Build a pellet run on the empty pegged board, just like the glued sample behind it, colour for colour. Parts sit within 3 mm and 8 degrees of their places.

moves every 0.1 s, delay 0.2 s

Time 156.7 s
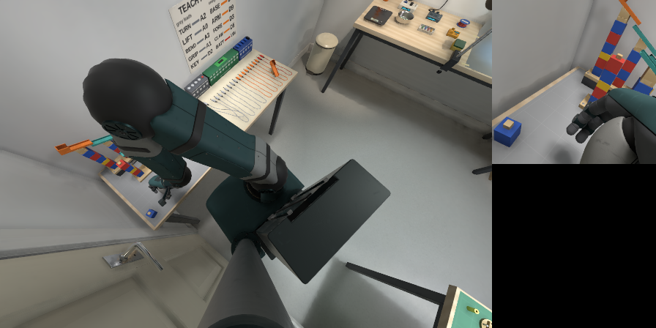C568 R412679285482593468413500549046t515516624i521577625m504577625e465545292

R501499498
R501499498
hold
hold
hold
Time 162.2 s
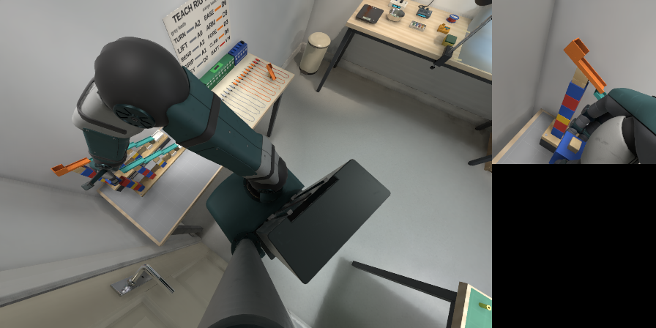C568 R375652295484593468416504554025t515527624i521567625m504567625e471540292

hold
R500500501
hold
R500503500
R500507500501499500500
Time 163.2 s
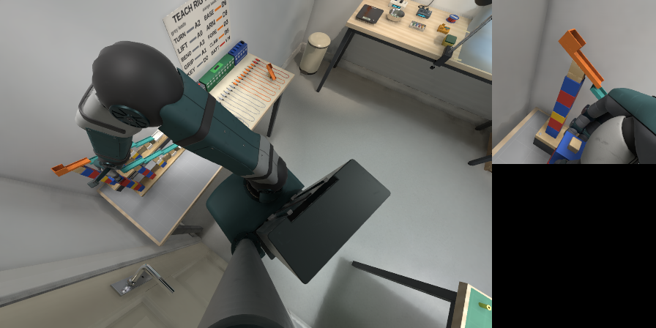C568 R375656296483594470415502553025t515527624i521567625m504567625e469542293

R500507500
R500506500
hold
hold
hold
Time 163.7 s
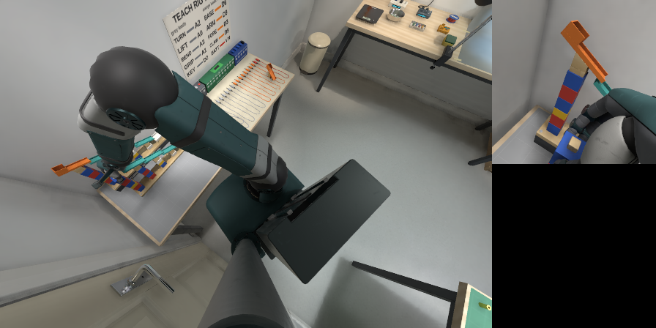C568 R374658296483594470415502553025t516527624i521567625m504567625e467543293

R500502500500500499500t501514496i499491498m500496498
Rt500505499i500497499m500499499
Rt500499500i500501500m500501500
Rt500497500i500503500m500503500
Rt500497500i500503500m500504500
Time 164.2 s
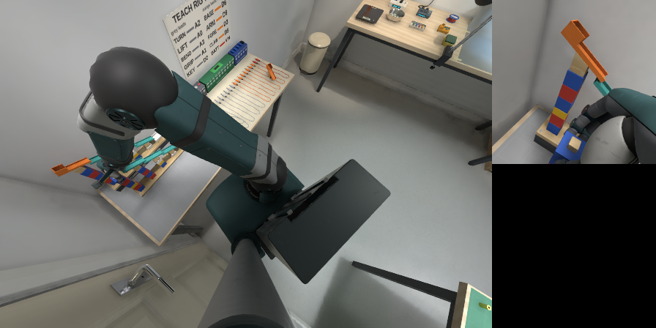C568 R374658296484594470415502553026t516527624i521568625m504568624e467543293

Rm500503500
Rt500498500m500501500
hold
R500498500t500493500i500506500m500506501
R500490500
R500482501
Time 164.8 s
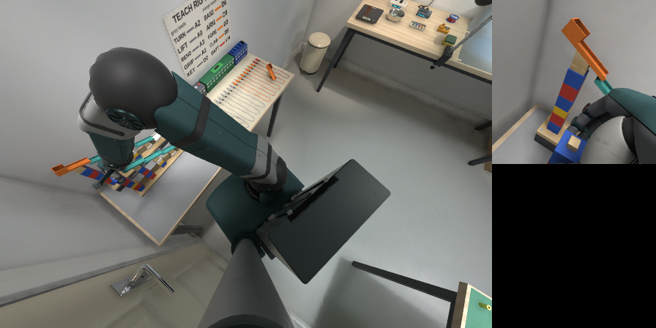C568 R375659296484594470415503553033t515523624i521571625m504571624e467543293

R502478505500501500500i500502500
R503478512500503500500
R507482527500506500500
R512486543500509500500
R516490553500511500500
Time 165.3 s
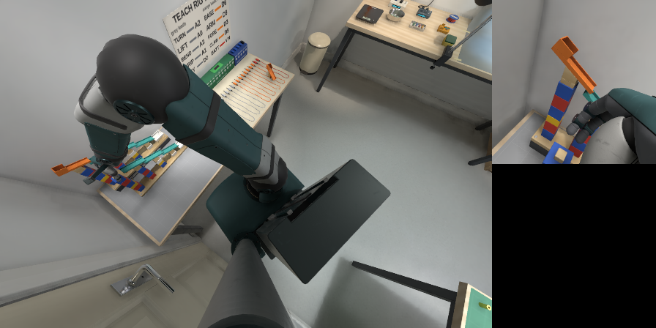C568 R375650299483594470416502555045t515517624i521577625m504577625e473540293

R518494557500513501500
R519497559500513501500
R521498559500513500500
R524499559499514501500
R525500559500514501500
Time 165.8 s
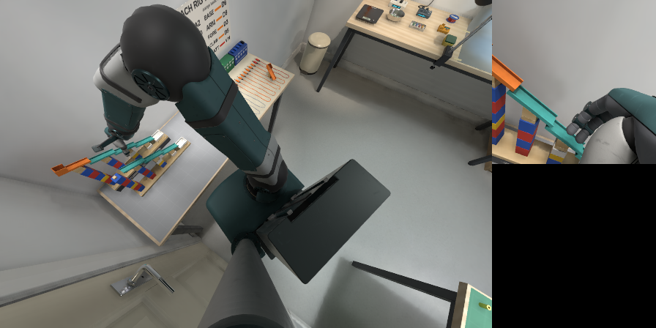C568 R383645326476593474429502571045t515517624i521577625m504577625e479537300

R527501559500514501500
R528501557500514501500
R530501557500514502500
R531502556500514502500
R532502555500514501500
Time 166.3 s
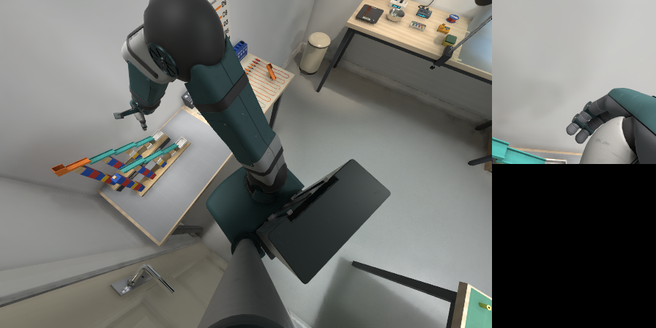C568 R397645359467592480452502588045t515517624i521577625m504577625e485537310

R534502555500514501500
R536502554500514502500
R537502553500514502500
R538503551500514502500
R539504550501513502500
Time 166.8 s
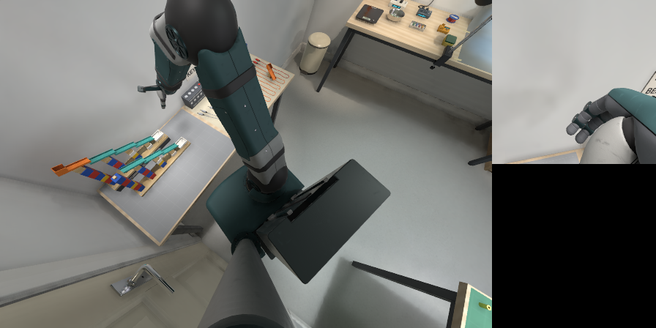C568 R414645387460591489477501597045t515517624i521577625m504577625e489539320

R541503549501513502500
R542503548501513502500
R543504547501513502500
R545505546501513502500
R546504544501512501500
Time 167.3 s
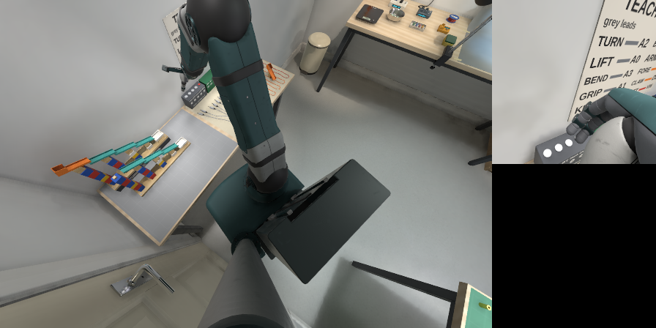C568 R434647413455589500501501600045t515517624i521577625m504577625e494542330

R546504543501512501500
R547505542501512502500
R549506540501512502500
R550506538501511501500
R551506537501511501500
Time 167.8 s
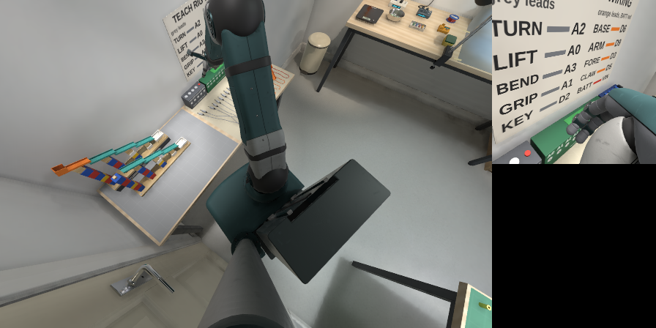C568 R457649437453588511524500597045t515517624i521577625m504577625e501547340

R552507535501511501500
R552508533501511501500
R553509532501510501500
R554509531501510501500
R554510529501510501500
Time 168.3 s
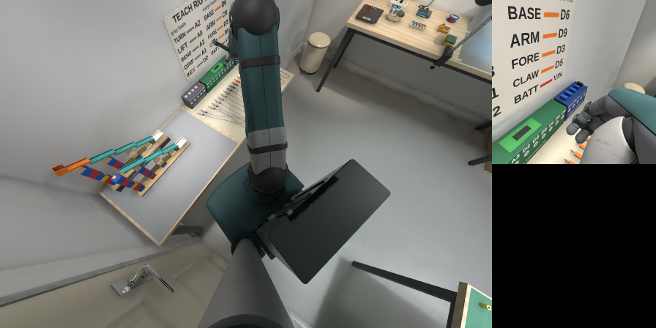C568 R484653456454586521543500590045t515517624i521577625m504577625e510555350

R554511527501509501500
R555511525501509500500
R556513524501509500500
R555516522501509500500
R554519521501508500500
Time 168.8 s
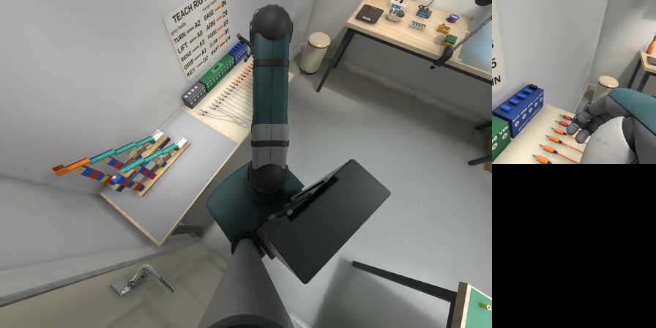C568 R513659472458586530558500581045t515517624i521577625m504577625e520566359

R553523518501508500500
R549528515501507500500
R535529510501505500500
R520526506501503500500
R509516502
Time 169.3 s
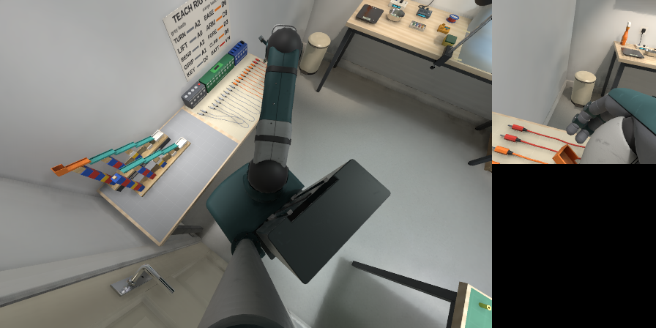C568 R540671482462585536569500572045t515517624i521577625m504577625e531583366

hold
R501500499500500500500
hold
hold
R501510501t500505500i500496500m500495500
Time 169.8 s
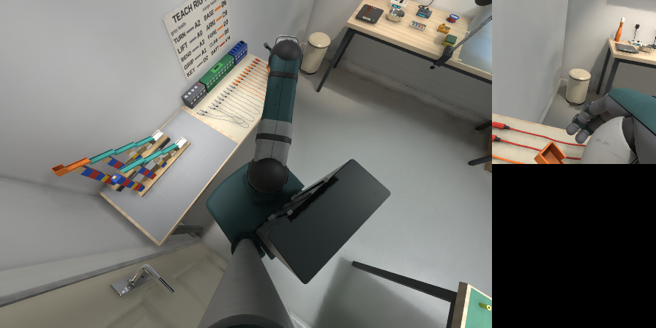C568 R543677483463585537571500571045t515517624i521577625m504577625e532587367

R501520501
R501527500i500496500
R500527500t500505499
R500524499t500499500i500501500
R500519500t500505499i500497500m500497499
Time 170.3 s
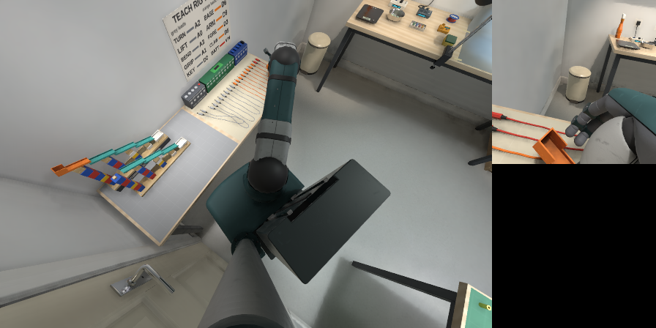C568 R544687483463585537571500571036t515522624i521572625m504572625e532595369

R501515500t500502501m500497500
R500510500499499499500t500505500
R499505501494492493500t500500501i500498500
R498501503490486488500t500506499i500496500m500497500
R499500502490485488500t500499500i500499500m500499500
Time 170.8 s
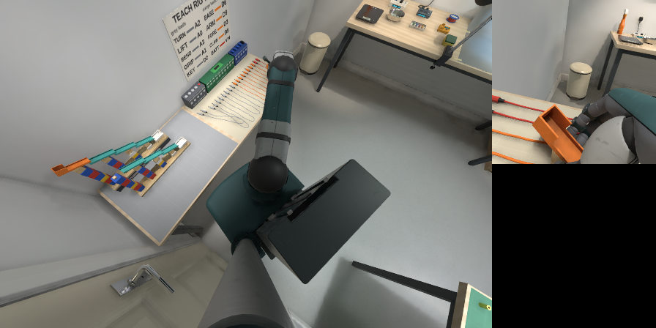C568 R544694483464587534569500572029t516526624i521570625m504569625e532600370

R499500501493487490500t500504500i500496500m500495500
R499500500496493494500t500502500i500499500m500499500
Rt501510498i499494499m500497499
R500500500500500500500t501517495i499490497m500496498
Rt501518495i499489497m501495498
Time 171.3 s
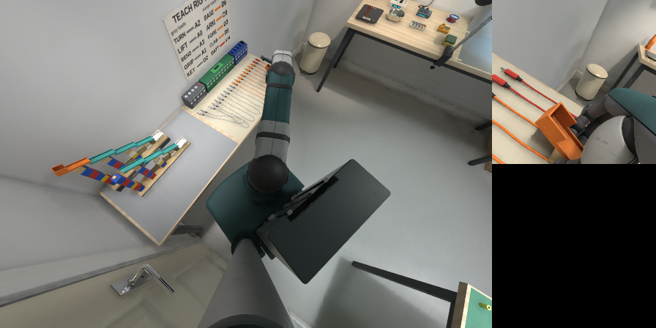C568 R543695483474595516552500585024t516528624i521567625m504566625e532606371

Rt501518495i500487497m501493498
hold
hold
Ri499488496
R500498500
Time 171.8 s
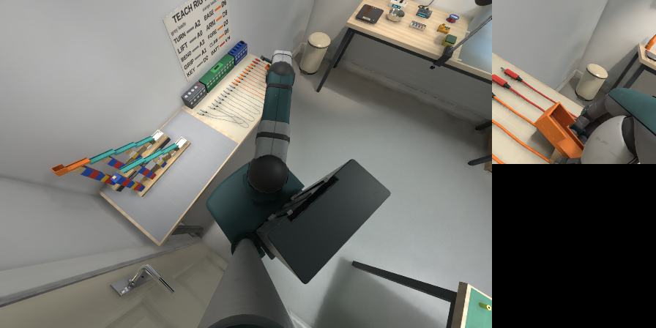C568 R543695483474595516553500585021t515530624i522566625m505565625e532606371

R498491500
R494483499500499500500
R480478494500497500500
R466478489500495500500
R455479484500494500500
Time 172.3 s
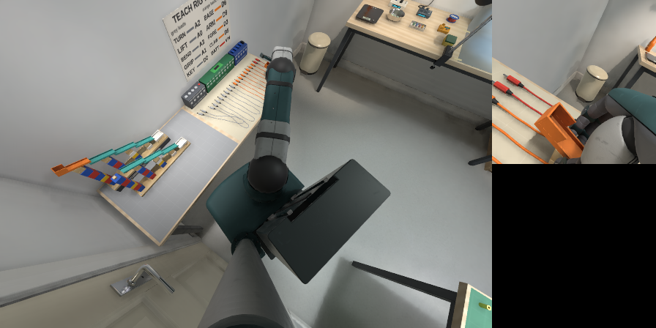C568 R539689482474595516551500586021t515530624i521566625m505565625e530598370

R449481481500493500500
R445483479499492500500
R445484478499492500500
R445485476499492500500
R445486474500491500500
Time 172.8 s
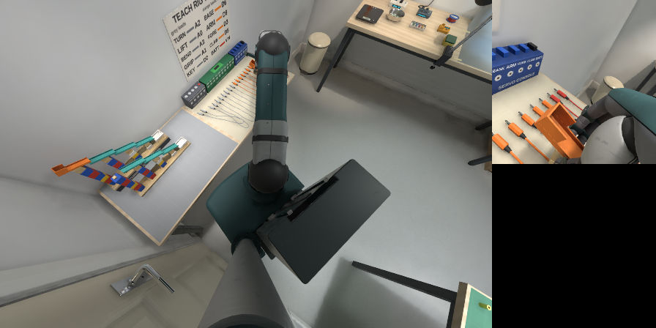C568 R513679471472595512539500592021t515530624i521565625m505565625e519578365

R445486473500491500500t503518494
R446486472499492501500
R447487470499492501500
R448487468499491500500
R449487467500490500500
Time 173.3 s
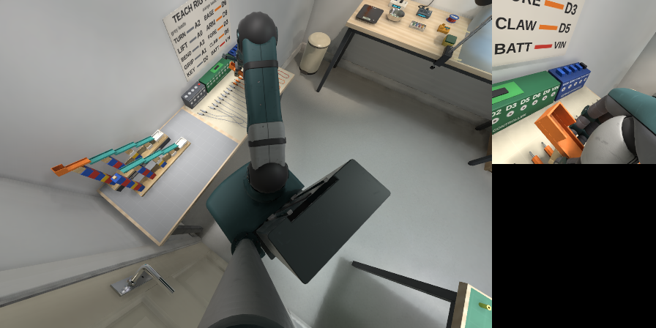C568 R485671456470595508524500597021t516530624i521566625m505565625e507565357

R449488465500491500500
R450488464499491501500
R452488463499491500500
R453488461500490500500
R453488460500490501500
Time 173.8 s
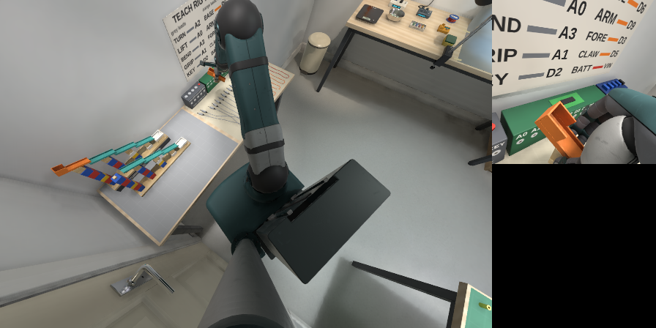C568 R459664437469595502506500600021t516530624i521566625m505565625e497554347

R454488459499490501500
R456488458499490500500
R457488456499490500500
R457488455500490501500
R459489454500489501500
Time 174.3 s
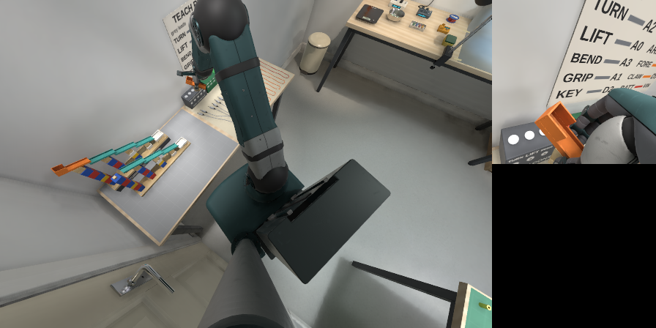C568 R435658414468595496487500599021t516530624i521566625m505565625e490546334

R460490453500489500500
R461490451499489500500
R462489450499489501500
R464489449500489501500
R466490449499489501500
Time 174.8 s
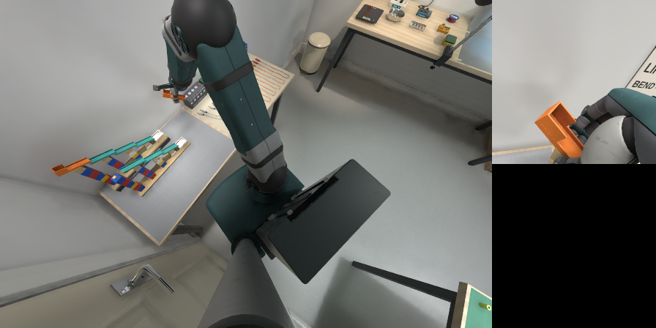C568 R415652389469595490467499595021t516530624i521566625m505565625e486541322

R466490448499489500500
R467491446499488500500
R469491446500488501500
R471492445500488501500
R472493444499488501500
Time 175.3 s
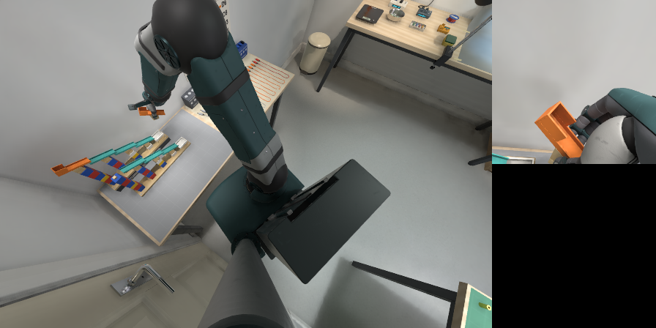C568 R399647361471594483448499585021t516530624i521566625m505565625e484537311

R473493443499488500500
R474493442499488500500
R476494441499488501500
R477496440499488501500
R479497440499487500500
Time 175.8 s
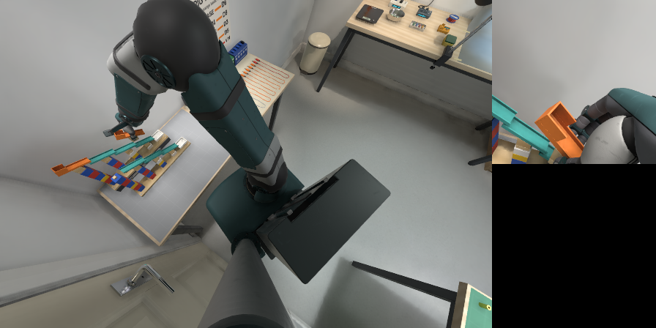C568 R385643331475594477430499571021t516530624i521566625m505565625e482536301

R480498440500487500500
R482499441499488500500
R486500451499491500500
R491500464499493501500
R495500479
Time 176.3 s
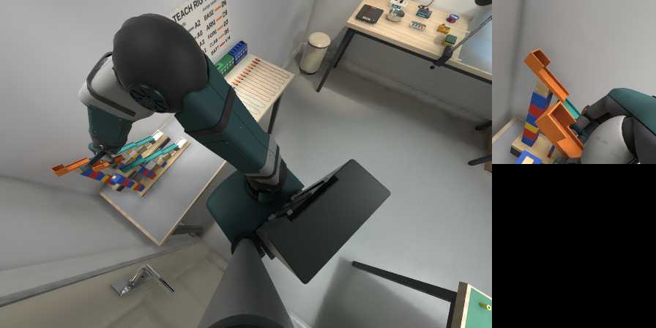C568 R376642302481594472416500555021t516530624i521566625m505565625e478536293

hold
hold
hold
R500506499501499500500
R501511499501498500500
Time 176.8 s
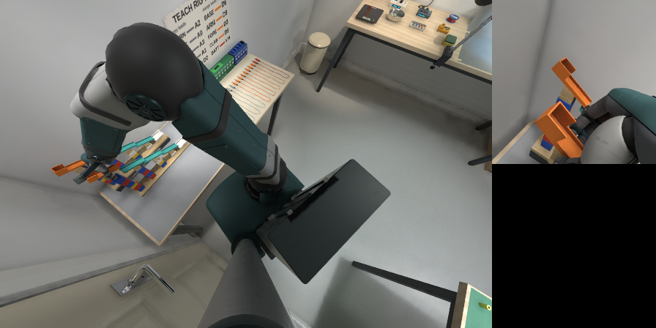C568 R375642296481594471415499552021t516530624i521566625m505565625e477537292

R500511499
R500508500
R500507500500500500500
R501507500t501517494m499494498
R501507500
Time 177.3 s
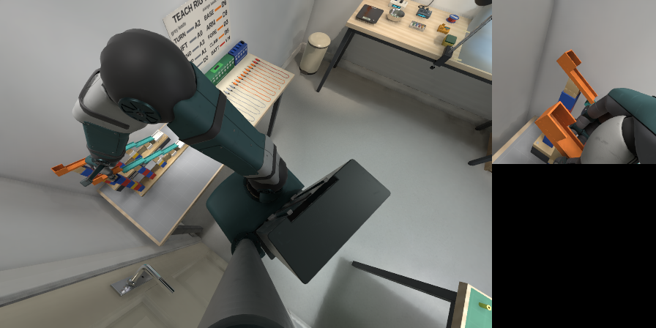C568 R375648296482594472414499551021t516530624i521566625m505565625e474539292

R500506500
R500503501
hold
hold
hold
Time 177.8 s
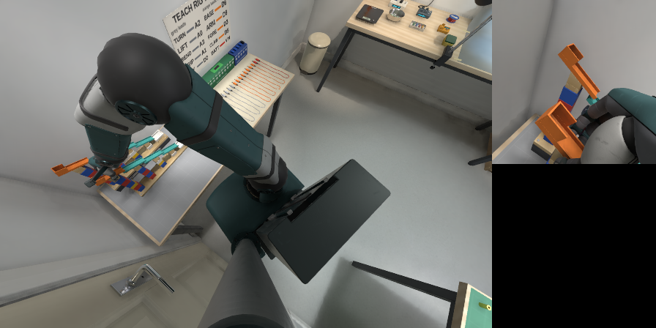C568 R375650296482594472414499551022t516529624i521566625m503565625e473539292

Rt501509498i500494499m500498500
Rt500500501i500499500m500499500
Rt500498500i500502500m500502500
Rt500497500i500504500m500504500
Ri500503500
Rm500502500
R500500500t500498500m500501500
hold
R500495500t500488500i500511500m501511500
R500486500t500484500i500515500m501515500
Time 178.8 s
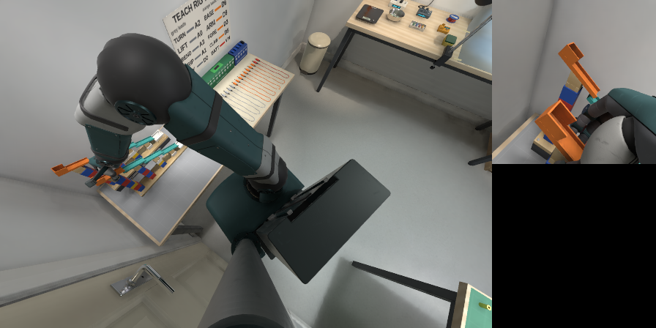C568 R375650296482594472414499551029t515525624i521569625m503569625e473539292

R500478500
R501475500
R503476501501499499500
R506478502503497498500
R517482506506494496500
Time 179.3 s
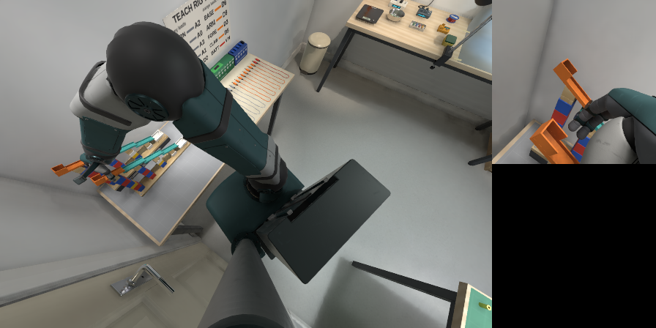C568 R375641296482594472414499550059t515510624i521584625m504584625e478537291

R532488512511489492500
R545493516514484489500
R551497516515481488500
R549499514513484489500
R541500511508490493500
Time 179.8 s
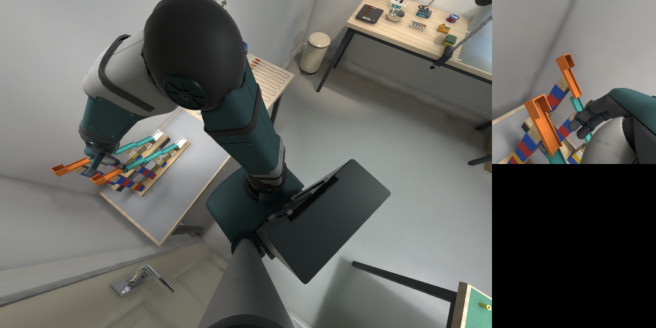C568 R395634303501600490404504529060t515509624i521584625m504584625e494530291

R527500508504496496500
R512500504
hold
hold
hold
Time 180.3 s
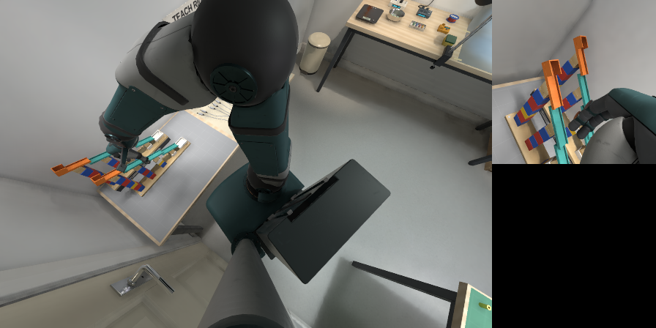C568 R407634306508600498403508521060t515509624i521584625m504584625e502528290

hold
hold
hold
hold
hold
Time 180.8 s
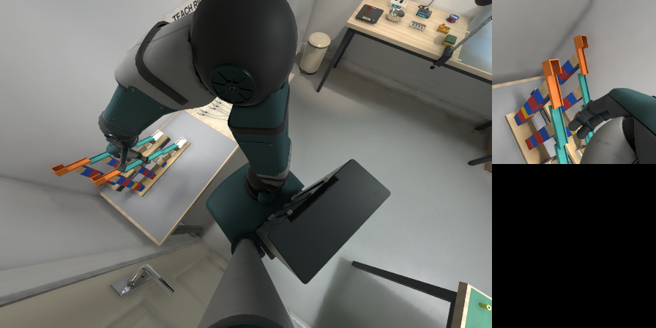C568 R407634306508600498403509521060t515509624i521584625m504584625e502528290

hold
hold
hold
hold
hold
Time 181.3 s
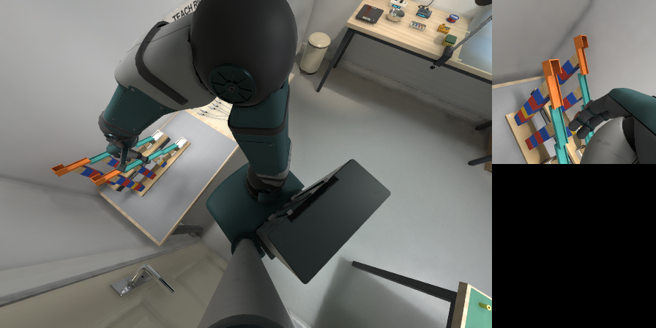C568 R407634306508600498403509521060t515509624i521584625m504584625e502528290

done
